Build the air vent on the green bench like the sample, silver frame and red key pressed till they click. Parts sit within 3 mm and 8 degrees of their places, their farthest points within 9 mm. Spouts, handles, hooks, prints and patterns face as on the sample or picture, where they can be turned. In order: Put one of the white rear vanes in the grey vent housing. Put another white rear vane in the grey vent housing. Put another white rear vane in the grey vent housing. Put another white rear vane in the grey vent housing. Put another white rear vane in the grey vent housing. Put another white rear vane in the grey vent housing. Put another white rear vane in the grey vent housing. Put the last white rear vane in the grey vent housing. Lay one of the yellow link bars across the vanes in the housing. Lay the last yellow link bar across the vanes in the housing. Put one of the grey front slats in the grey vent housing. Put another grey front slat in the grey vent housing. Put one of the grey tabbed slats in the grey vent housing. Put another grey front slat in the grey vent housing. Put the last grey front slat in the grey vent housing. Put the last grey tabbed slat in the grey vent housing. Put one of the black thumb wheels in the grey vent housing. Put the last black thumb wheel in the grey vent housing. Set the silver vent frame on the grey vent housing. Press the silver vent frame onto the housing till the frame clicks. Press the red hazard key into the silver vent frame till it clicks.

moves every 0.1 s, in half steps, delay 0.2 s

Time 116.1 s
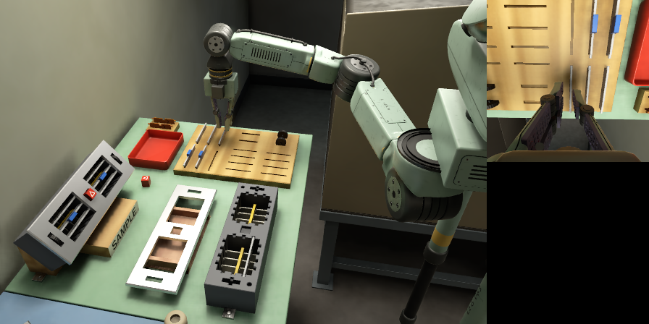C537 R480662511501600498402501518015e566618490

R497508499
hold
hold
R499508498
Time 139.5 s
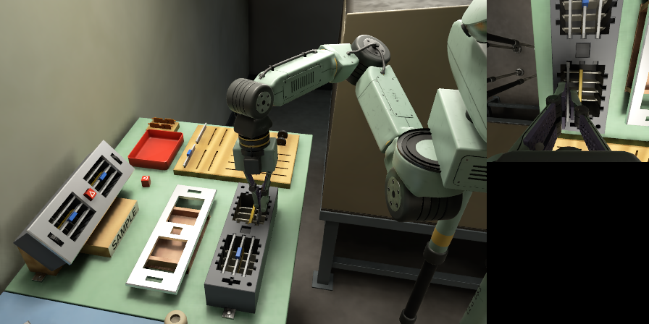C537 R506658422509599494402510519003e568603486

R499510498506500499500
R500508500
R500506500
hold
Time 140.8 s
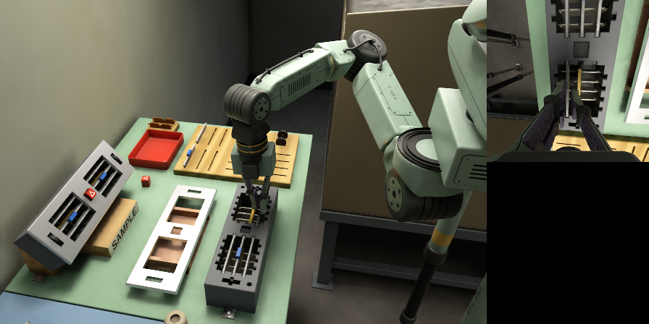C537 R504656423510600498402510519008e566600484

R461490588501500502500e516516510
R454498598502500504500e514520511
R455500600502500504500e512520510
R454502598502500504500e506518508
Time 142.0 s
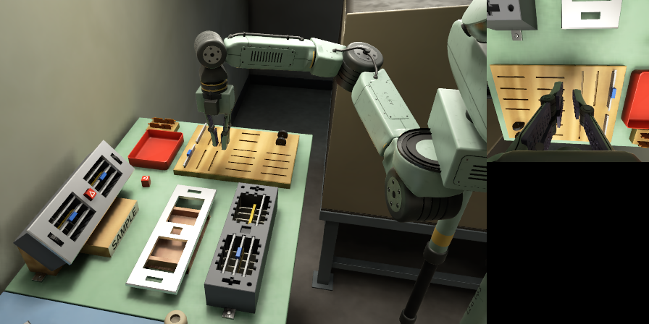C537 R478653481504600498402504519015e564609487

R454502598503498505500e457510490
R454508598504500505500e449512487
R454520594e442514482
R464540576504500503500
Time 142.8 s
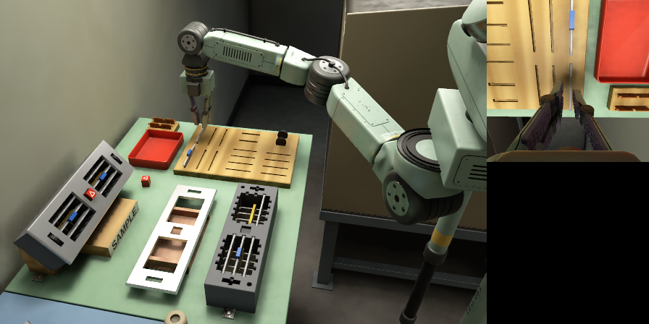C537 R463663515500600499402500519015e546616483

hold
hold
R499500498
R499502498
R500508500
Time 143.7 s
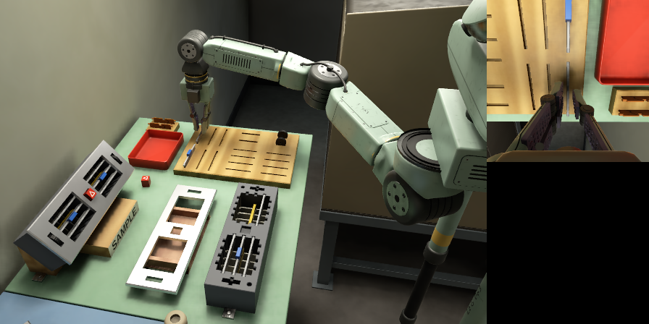C537 R463667515500600499402500520015e547619484

R500508500
hold
hold
R500500500500500500485
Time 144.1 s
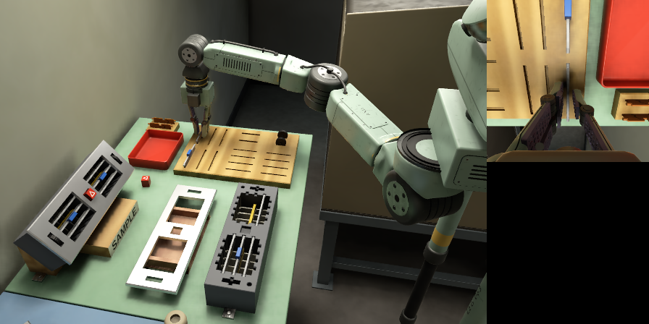C537 R462669515500600500402500520015e547620484

hold
hold
hold
hold
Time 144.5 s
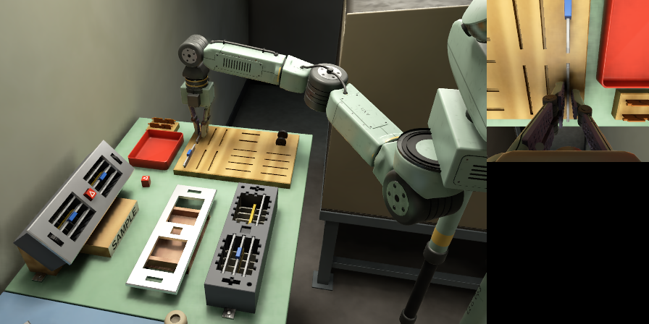C537 R463669515500600500402500520004e547620484

hold
hold
hold
R500498500
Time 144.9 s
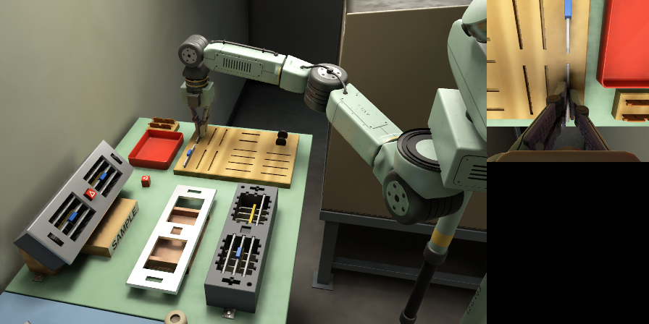C537 R463669515500600500402500520003e547620484

R500486500
R499470498
R503444492e496466493
R507424479e507454492
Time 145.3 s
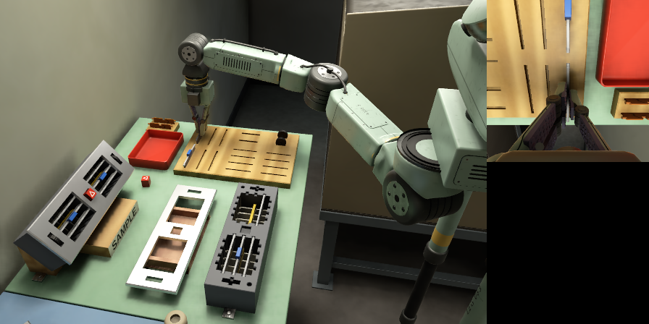C537 R462666515500600500402500520003e546619484

R518420451
R529440423498500501500
R536466405496500502500
R538486395495500504500e564488518
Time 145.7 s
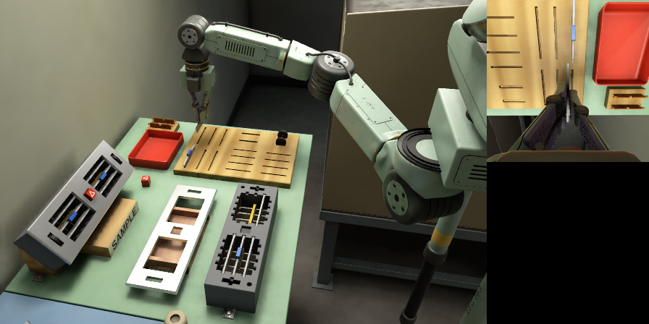C537 R466652505499600500402499520003e552611484

R541496389495500504500e565490515
R541500389495500504500e554494511
R540502391495500504500e542498508
R540502391e537498507
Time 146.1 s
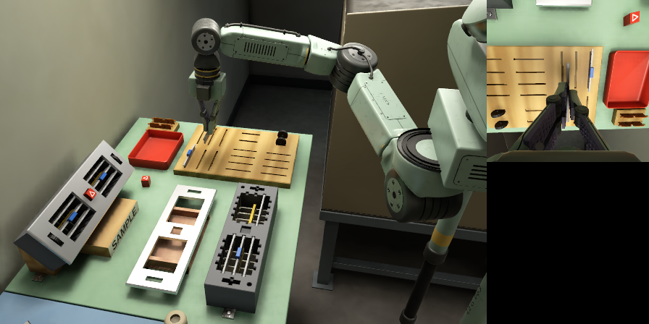C537 R474650483495600499402496520003e565608487

R540500391495500504500e529496504
R539500389495500504500e523494502
R539500389495500504500e518494500
R541500389495500504500e510492497
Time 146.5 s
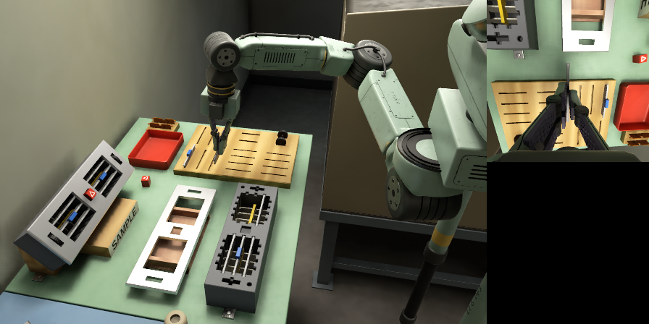C537 R484650457492600498402492520003e572607488

R541500389495500504500e505488496
R538502392495500503500e497486495
R536506396e488486495
R531512409e484486494
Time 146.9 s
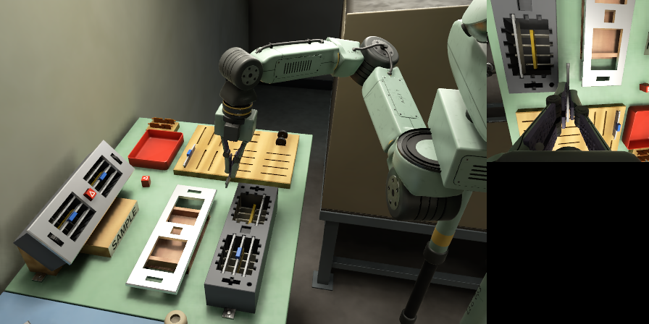C537 R491650437489599496403490520003e574604487

R521518438498500501500e485494496
R512520465
R505512487
hold
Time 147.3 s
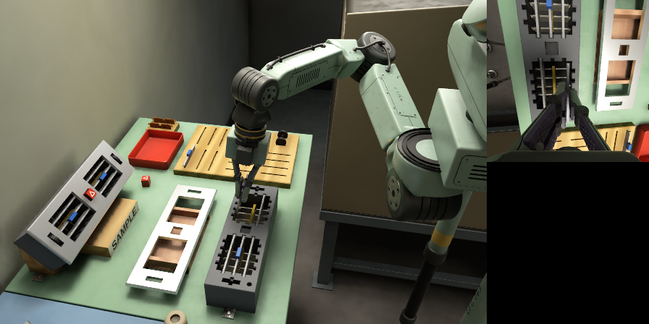C537 R496653424488599496403489520003e571602486

R500502500
hold
hold
R500506500
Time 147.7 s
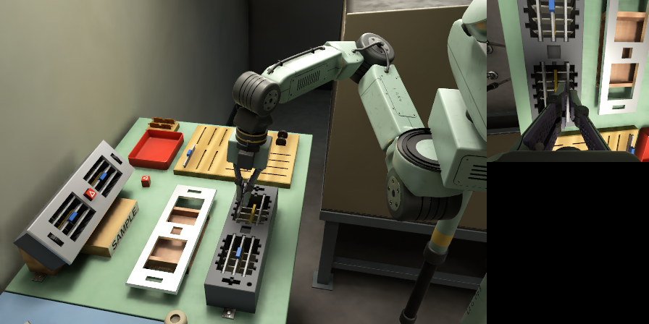C537 R496654423488599495403489520003e570603486

R500512500
R500516500
R500516500
R499514498506500499500
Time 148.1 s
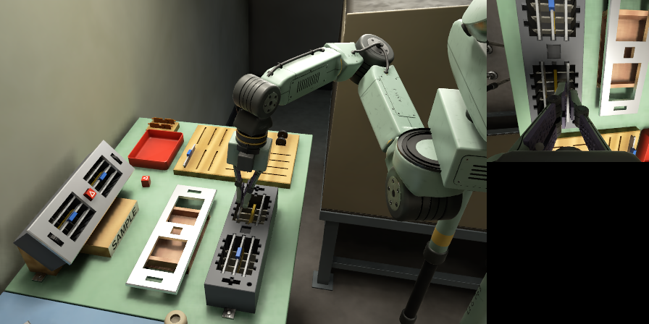C537 R496656423488599495403489520003e570604487

R498514496512500497500e473498495
R499512498512500497500e472506498
R499512498506500499500e481516503
R500508500e493514504
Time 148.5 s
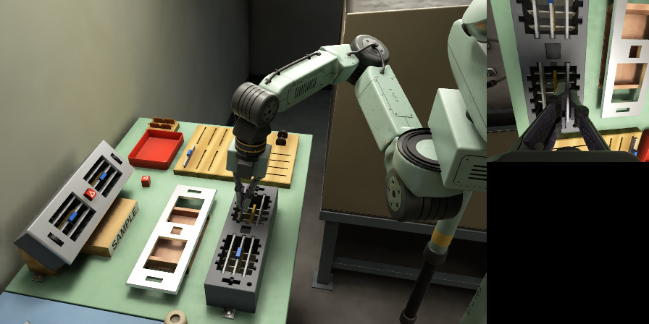C537 R496659423490599501402490519003e566604486

hold
R500502500
hold
hold
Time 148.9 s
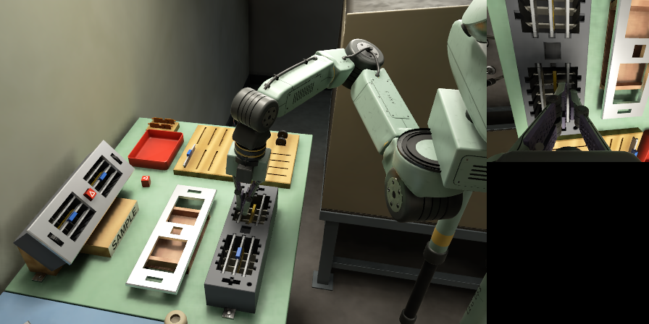C537 R496660423490599502402489519003e565606487

hold
R502500499500500500510
R504498498500500500503
R503488501
R498476505
R485468523
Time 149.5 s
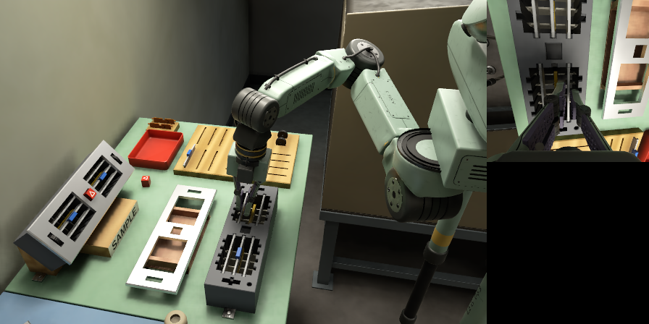C537 R497659423489599502402489519008e565606487

R471468545500500500511
R456480570498500496500e504506503
R446492589499500494500e497510504
R440500596e490514503
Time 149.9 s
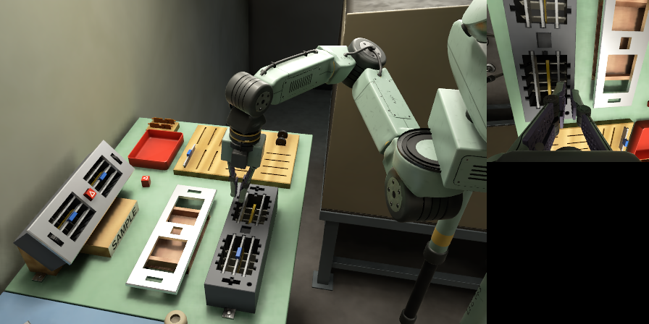C537 R491653431490600501402490519013e566606487

R438500597500500496500e482514500
R440500596500500496500e477512498
R440500596500500496500e471510496
R440502596500500496500e463510493
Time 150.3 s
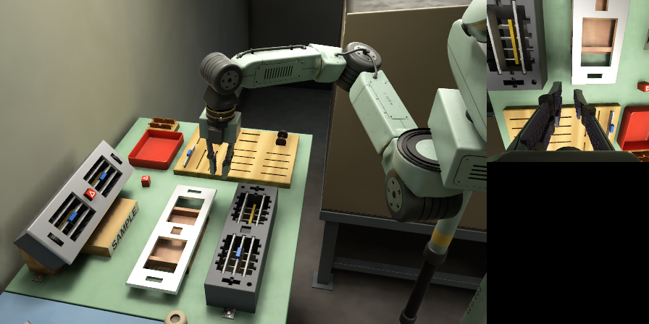C537 R479653452495600500402495519019e563609487

R438502597500500496500e457506490
R438504597502500495500e453506485
R439510594503500496500e447508483
R447528582e451518486
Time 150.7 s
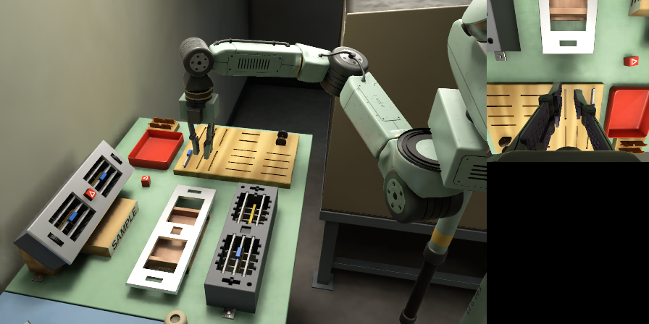C537 R465654474500600499402500519019e554611485

R457542566e464522491
R473544540
R487534520
R495520504
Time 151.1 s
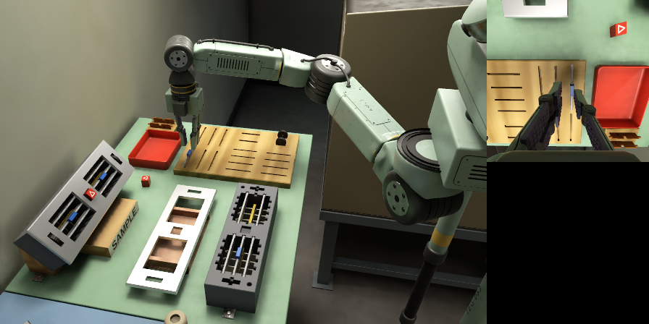C537 R457660486500600499402501519019e546615483

hold
hold
hold
R500510500
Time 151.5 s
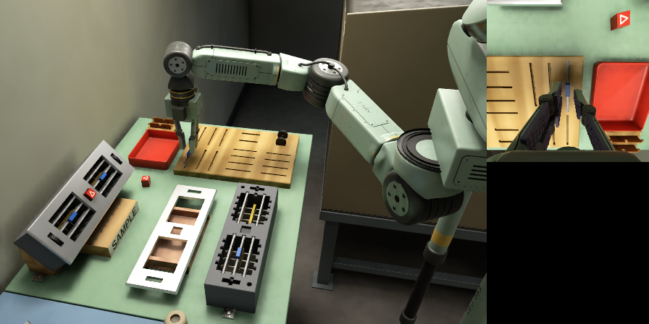C537 R457663486500600500402500519019e546616483

R500518500
R500522500
R500518500
R500512500
R500506500
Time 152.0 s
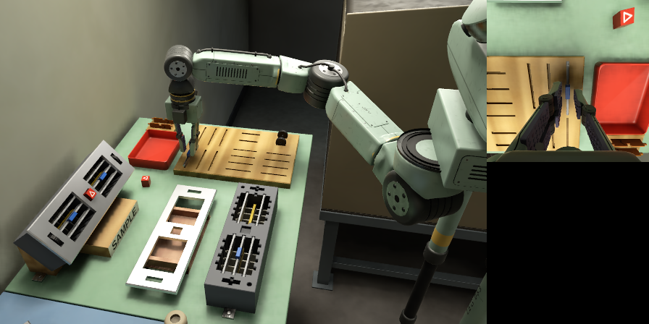C537 R457666486500600500402500519019e546618484

hold
hold
R500500500500500500481
hold
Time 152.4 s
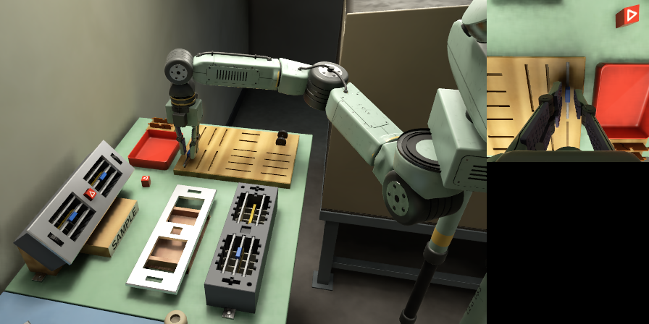C537 R457667486500600500402500519019e547619484

hold
hold
hold
hold
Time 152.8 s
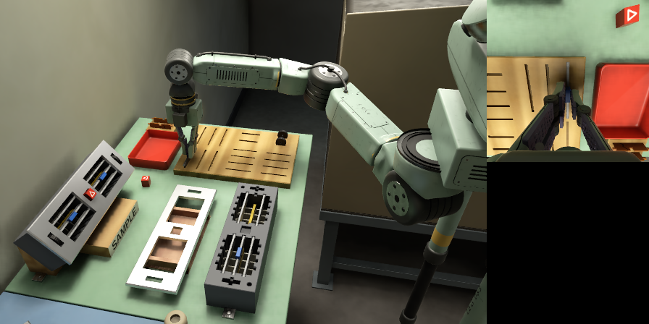C537 R457667486500600500402500519008e547619484

hold
hold
R500498500
R500488500
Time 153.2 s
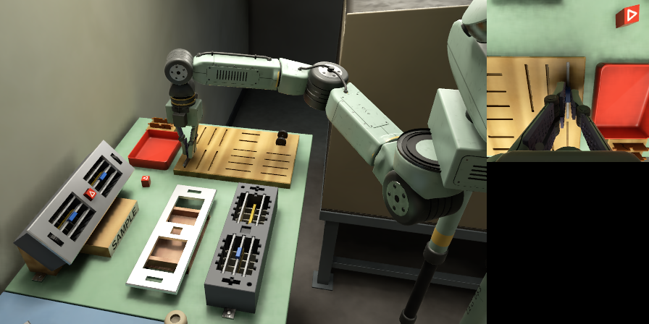C537 R457667486500600500402500519007e547619484

R500474500
R504450494e499470494
R510430484e503458492
R524424464e516458497
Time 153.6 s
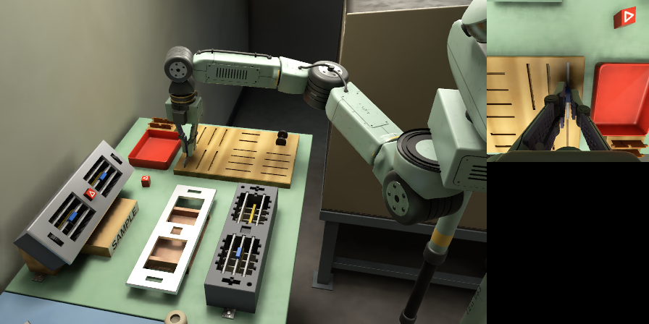C537 R457662486500600500402500519007e546616483

R540434445e530466503
R552460428497500499500e540478509
R559480416495500498500e545490514
R561494410493500499500e545494514
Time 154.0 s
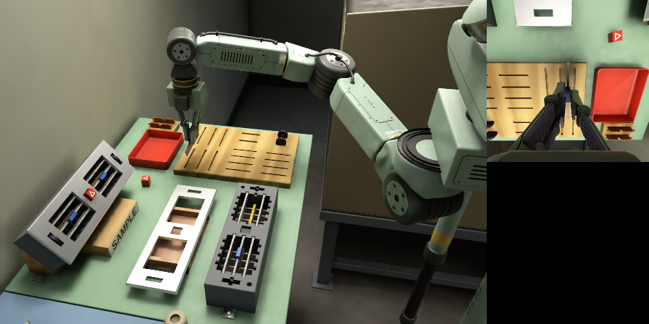C537 R463649478499600500402499519007e552609484

R562500409e541494511
R562502412495500498500e536498509
R562502412495500498500e530498507
R562500409493500499500e529496506
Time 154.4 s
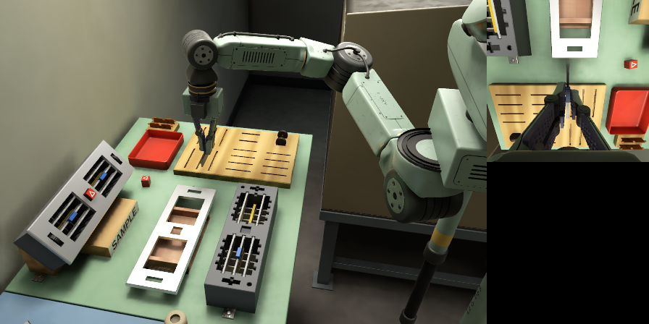C537 R476648459499600498402499519007e561607486

R563500407e524496504
R562500409496500500500e519496502
R562502412496500500500e516494501
R556508419e511490499
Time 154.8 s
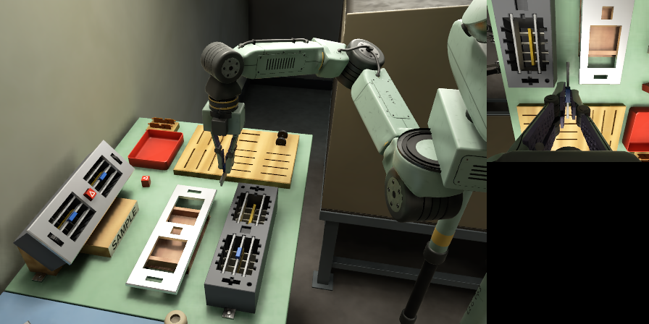C537 R490648438498600495402499519007e567606487

R547514428
R532518451
R516518474
R506512490
